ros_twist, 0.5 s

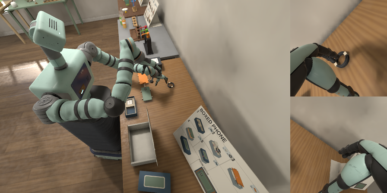R 492 70 1155, 0 0 -100, 100 1 0, 81, tips 13 -10 103, 18 89 104, 3 90 105. L 543 257 863, -1 2 -100, -93 -37 0, 78, tips 12 6 105, 18 -85 105, 3 -84 105. Base. Camera 569 -499 1692, -14 59 -79, 99 11 -9

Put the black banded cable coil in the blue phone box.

right_twist: {linear: {x: 0.000, y: 0.000, z: 0.000}, angular: {x: 0.00, y: 0.00, z: 0.00}}
right_gripper: {position: 0.081}
right_thumb: {thumb_x: 0.000, thumb_y: 0.000, thumb_z: 0.000}
right_index: {index_x: 0.000, index_y: 0.000, index_z: 0.000}
right_middle: {middle_x: 0.000, middle_y: 0.000, middle_z: 0.000}
left_twist: {linear: {x: 0.155, y: 0.100, z: -0.005}, angular: {x: -0.04, y: -0.01, z: 0.08}}
left_gripper: {position: 0.077}
left_thumb: {thumb_x: 0.000, thumb_y: 0.000, thumb_z: 0.000}
left_index: {index_x: 0.000, index_y: 0.000, index_z: 0.000}
left_middle: {middle_x: 0.000, middle_y: 0.000, middle_z: 0.000}
cmd_vel: {linear: {x: 0.000, y: 0.000}, angular: {z: 0.000}}
